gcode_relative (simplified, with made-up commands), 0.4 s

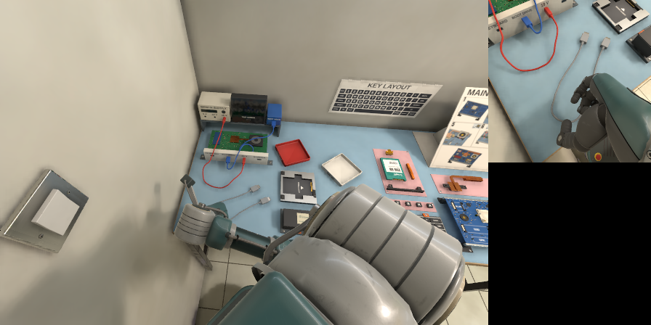R 382 -133 56, 48 24 -84, -21 -90 -38, 18, tips 17 24 106, 17 70 107, 7 44 74, -10 40 66, -21 39 60. Base. Head -42 55. Camera 104 -51 720, 42 -38 -82, -67 -74 0

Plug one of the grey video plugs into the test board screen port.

G91 G1 X0.6 Y-13.1 Z6.2 A-1.5 B-0.1 C15.8 S18.0
